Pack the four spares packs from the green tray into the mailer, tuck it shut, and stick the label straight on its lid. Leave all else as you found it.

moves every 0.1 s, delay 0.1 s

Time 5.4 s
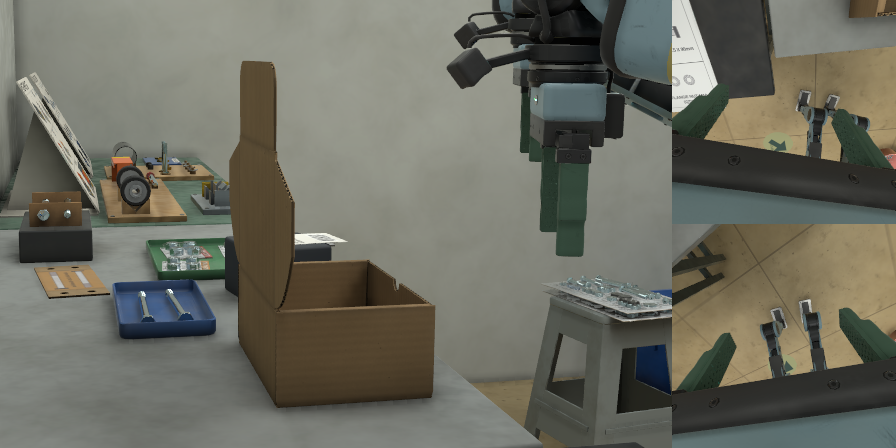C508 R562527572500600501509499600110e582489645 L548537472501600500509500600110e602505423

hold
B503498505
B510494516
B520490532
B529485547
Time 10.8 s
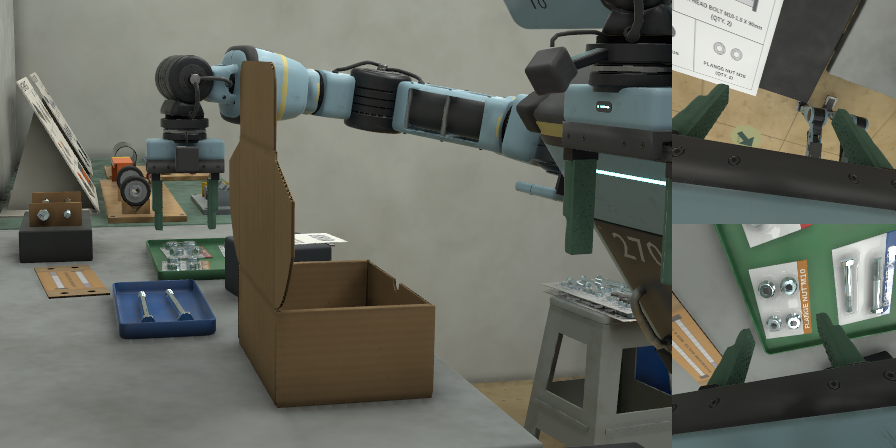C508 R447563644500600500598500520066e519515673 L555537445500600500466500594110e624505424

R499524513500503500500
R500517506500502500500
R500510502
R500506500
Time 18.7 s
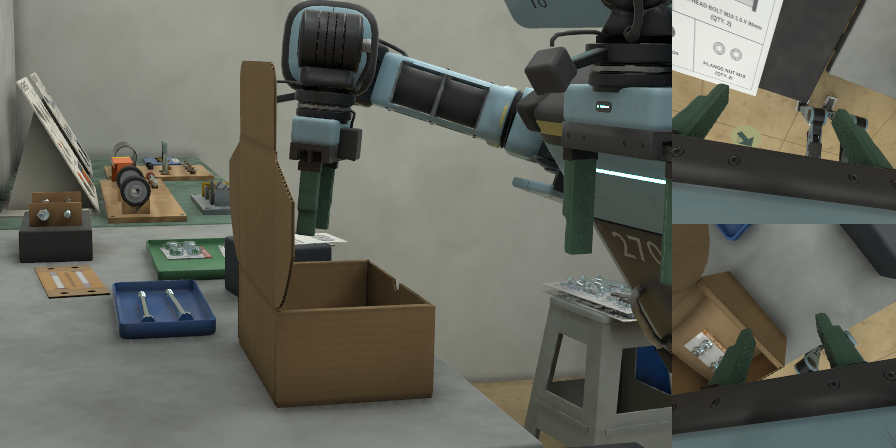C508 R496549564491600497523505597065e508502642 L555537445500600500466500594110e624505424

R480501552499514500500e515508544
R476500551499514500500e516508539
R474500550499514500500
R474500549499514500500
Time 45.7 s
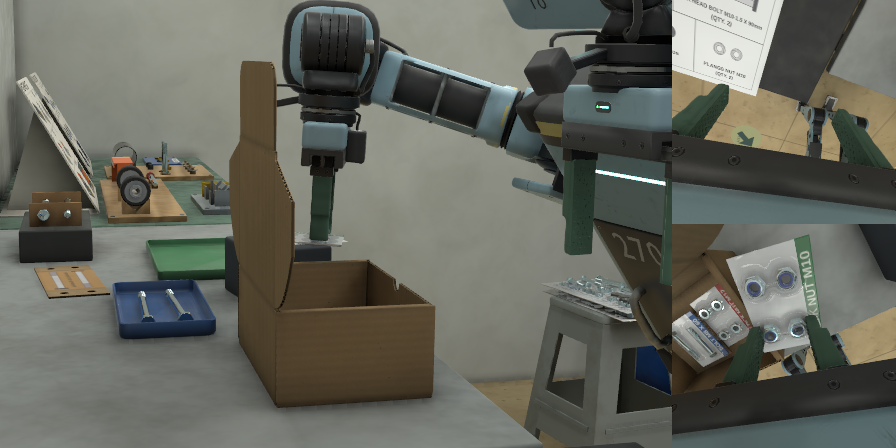C508 R499550555495600499504501600045e506501632 L555537445501600500466500594110e624506424

R511500448501484497500e503499447
R510500452501485498500
R507500471500491499500
R502501491
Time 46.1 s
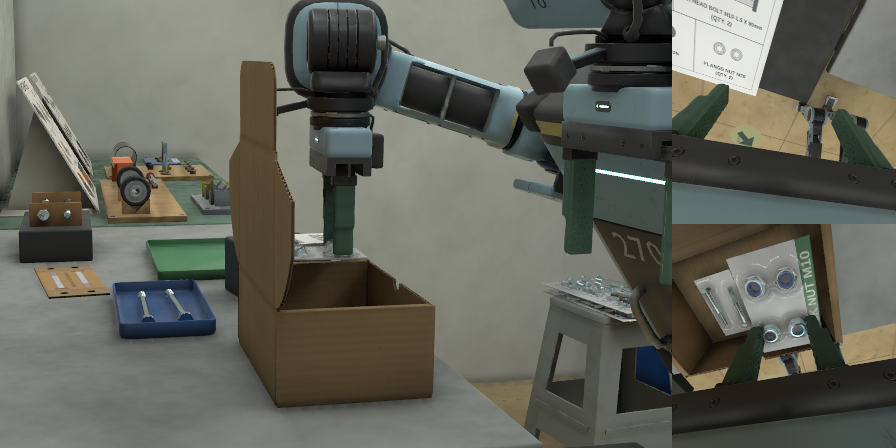C508 R504549532500600500480500598045e507501609 L555537445500600500466500594110e624505424

hold
hold
R500517502
R499536503
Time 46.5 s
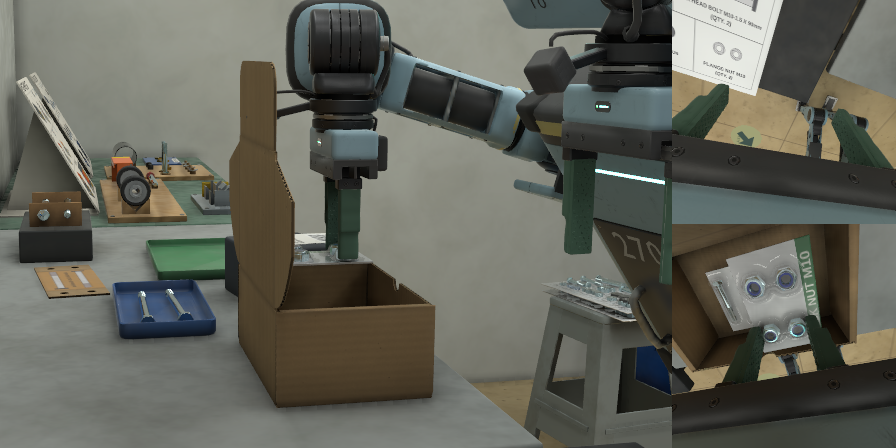C508 R504550530500600500477500597045e507502607 L555537445501600500466500594110e624505424

R498542503
R499538501
R501530500
R501522500
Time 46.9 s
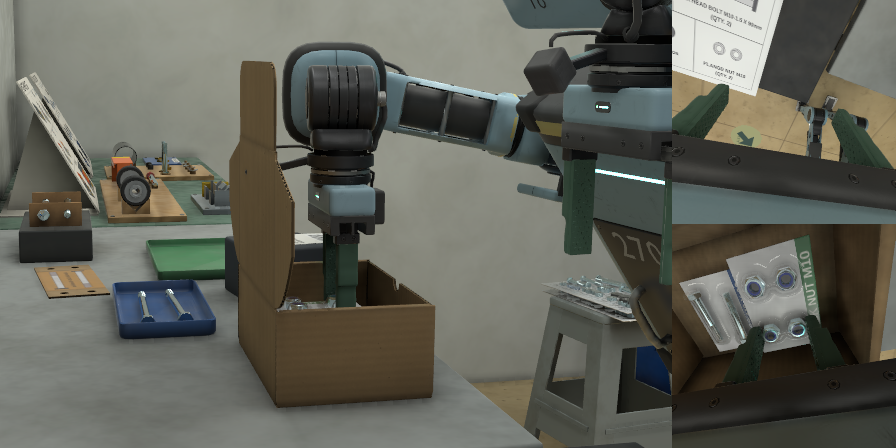C508 R504566531500600500478500597045e505510608 L555537445501600500466500594110e624505424

R500512500
R500505500
R499502500
R499503500501500500514
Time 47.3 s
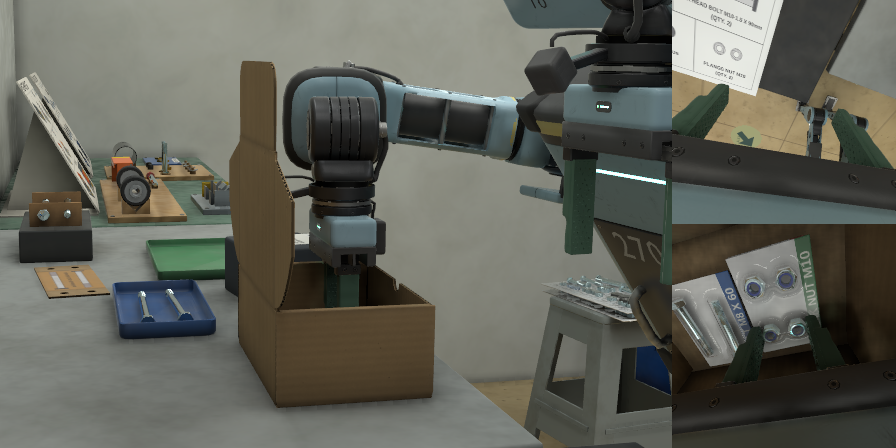C508 R504572531500600499477501597045e504514608 L555537445500600500466500594110e624505424

hold
R500502500
hold
R500497500
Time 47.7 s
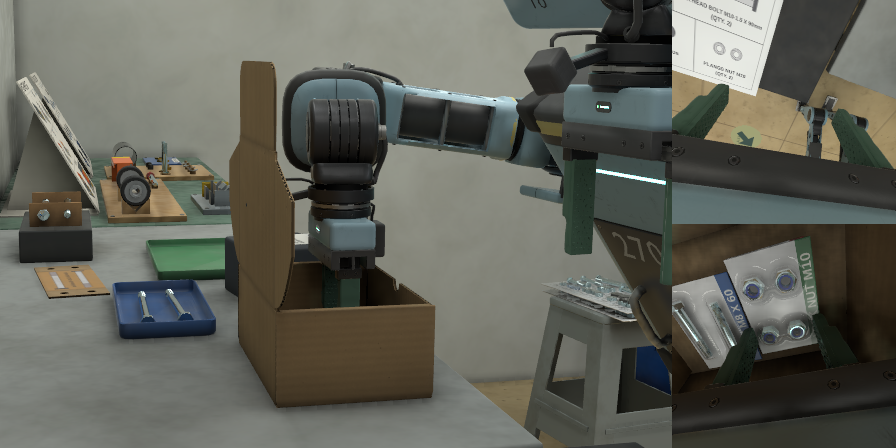C508 R504573531500600500477500597059e504514608 L555537445500600500466500594110e624505424

R500477500e502485501
R500454500e505473502
R501443500
R501448500
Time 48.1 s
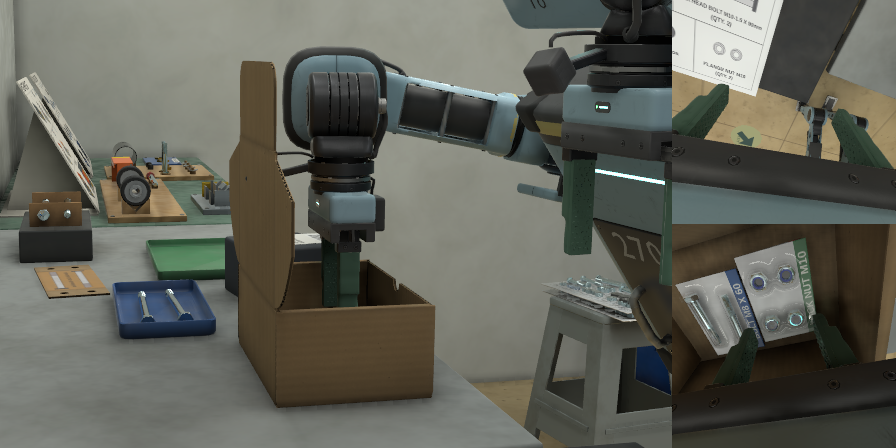C508 R504566531500600500477500597059e506508608 L555537445501600500466500594110e624505424

R500468500
hold
hold
hold
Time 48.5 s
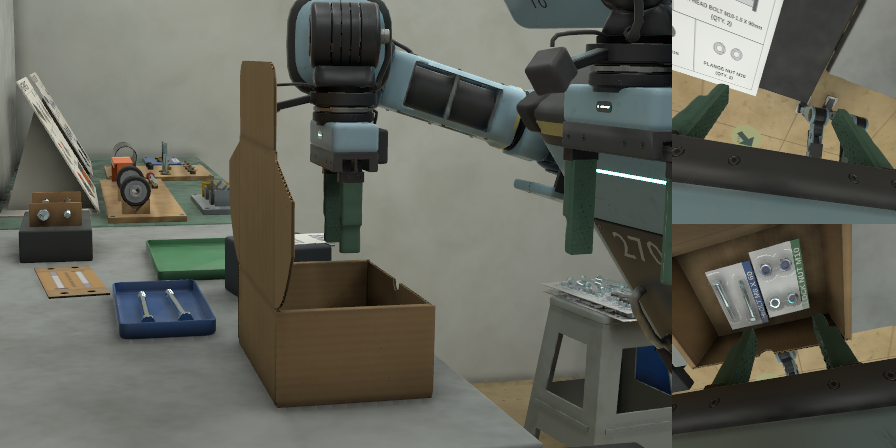C508 R504548531500600500477500597059e507501608 L555537445500600500466500594110e624505424

R500500500
hold
B499502498
B495508494
B490516487
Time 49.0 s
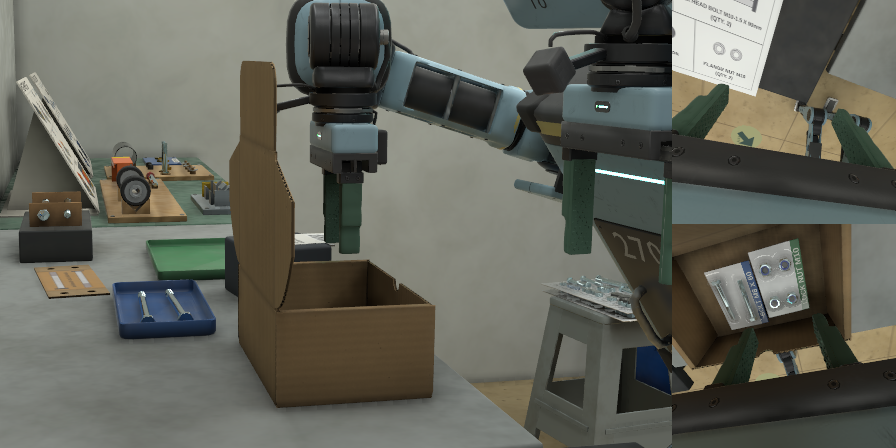C508 R504548531500600500478500597059e508501608 L554537445501600500466500594110e624505424

B487524481
B484529478
B483530476
B483529476
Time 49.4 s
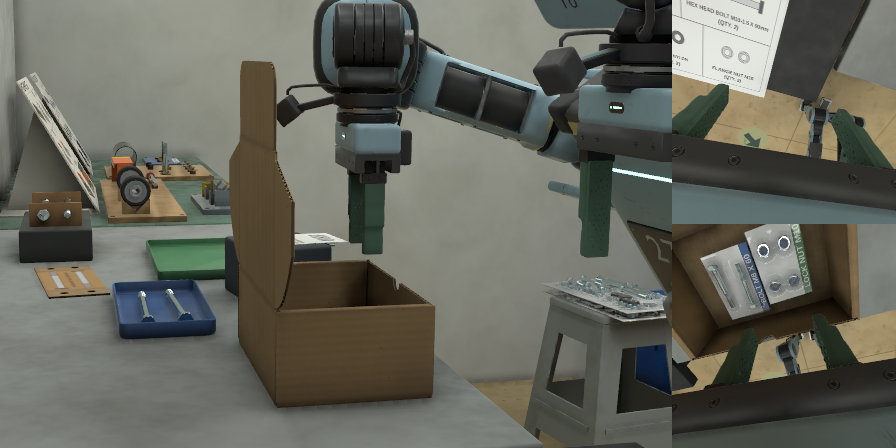C508 R511548530500600500484500599059e518501607 L557537441501600500472500596110e625505417

B485526479
B489520484
B493513490
hold
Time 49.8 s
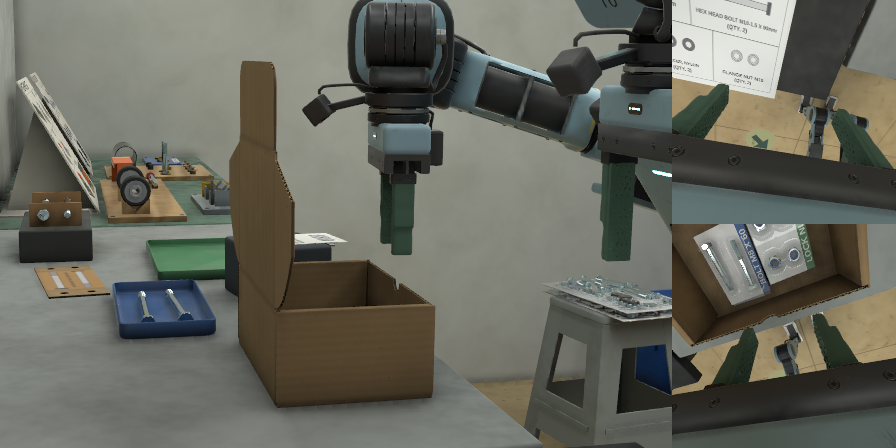C508 R518548529500600500489500599059e530501605 L559537438500600500477500597110e625505409

hold
hold
hold
hold
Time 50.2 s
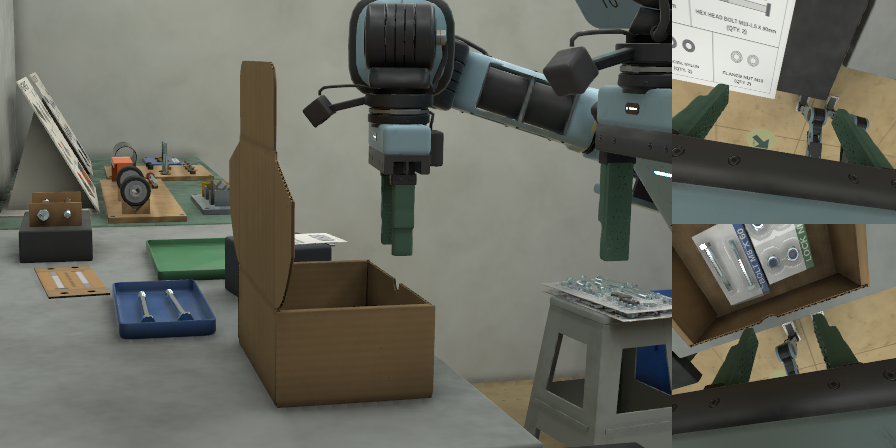C508 R518548529500600500490500599059e531501605 L558537438501600500478500598110e625505408

hold
hold
R494496509498506497497 L489498507502507503492
R488491519496513495496 L479496513503514506484e486503502
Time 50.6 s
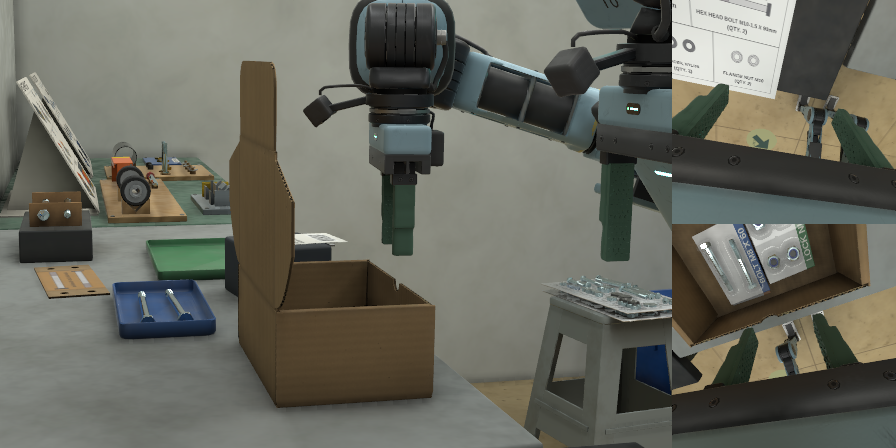C508 R518548529500600500490500599059e531501605 L558537438501600500478500598110e625505408

R484490523496515494500 L475495517504516507500e483502503
R485490522496515493500 L475496516504516507493
R486490521495515494500 L475495515504517507500
R486490522495515494496 L475495516504517507492
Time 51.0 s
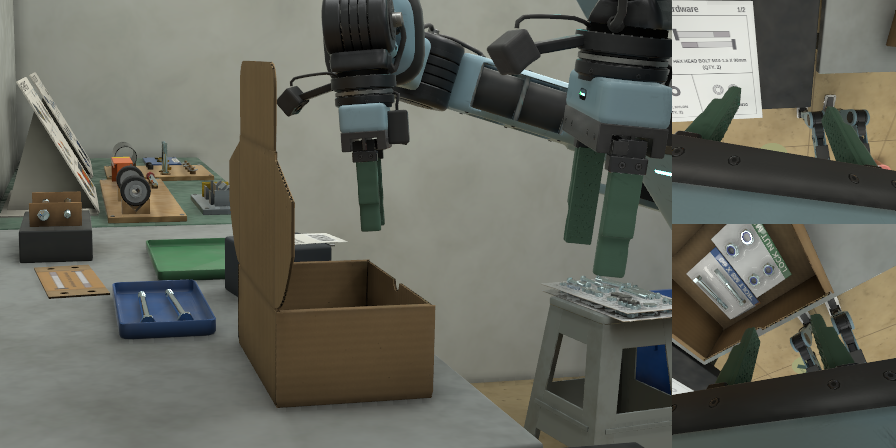C508 R512543539509599492514506599055e531502614 L547535445491599508504493600087e618506409

R485489522496515494500 L475495516504516507500
R485489521496515493500 L476495516504516507492
R485489521496515493500 L476495516504516507500
R485490521496515494495 L476495516504516507492
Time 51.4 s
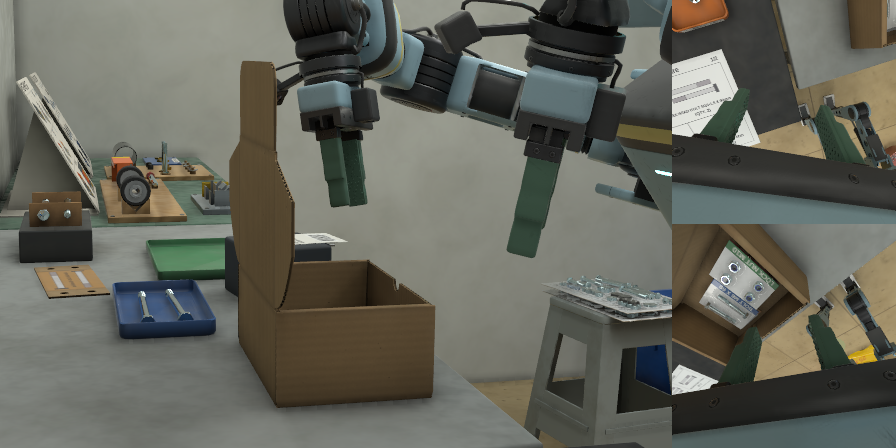C508 R506539548516597482537511592051e532503624 L536533452484597517530488595071e611505412

R485490521496515494500 L476495516504516507500e485497507
R484490521496515494500 L477495516504516507493
R484489521495515494500 L477495516505516507500
R485490521495515494496 L477496516505516506492
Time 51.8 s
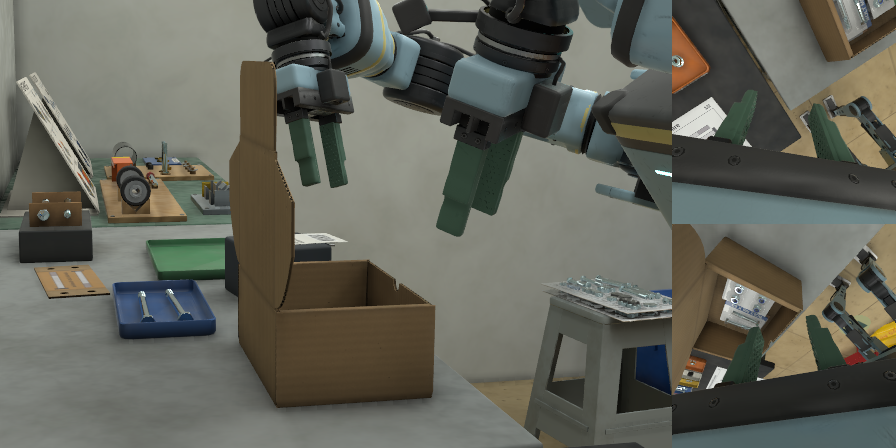C508 R499534557519594472558512580046e533504631 L526530459480594528554487583056e604504415

R485490521496515494500 L476495516504516507500
R483490520496515494500e505497512 L476495515504516507492
R482490517495515494500 L477495512504516507500
R481491513496515494500 L477495509504516507500
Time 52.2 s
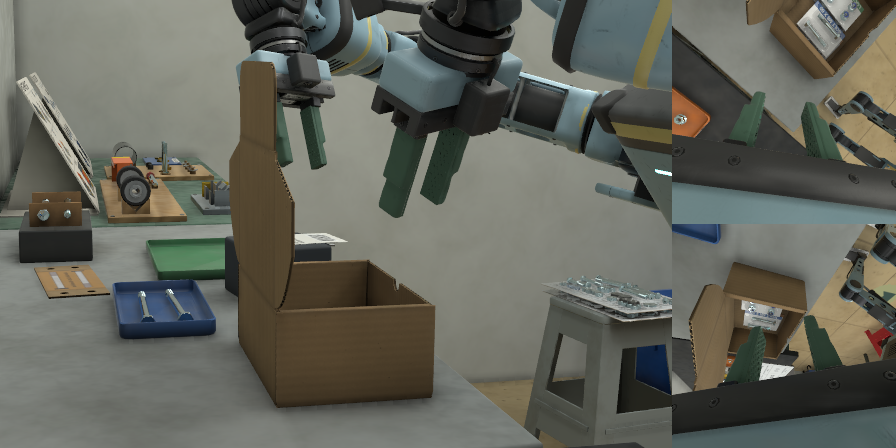C508 R492529566520590461576511564042e535504637 L515528466479590539574488567040e596505419

R479492508496515493500 L476495505504516507500
R476493503496515493497 L474494502504517507500
R474495499496515494500 L474495498504517507500
R473495496496515495500 L474495496504516507500
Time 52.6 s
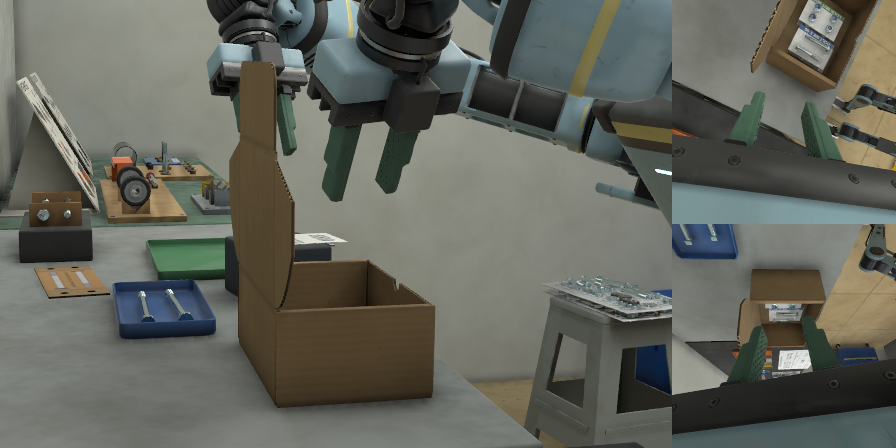C508 R482526569519585451590506544039e534504636 L504526468482585550589493545040e586507426

R473495494496515495500 L476496494504515507500
R474496494496514495500 L477496494504514507500
R483498496497509496500 L485498496502509504500
L495499499501504502500
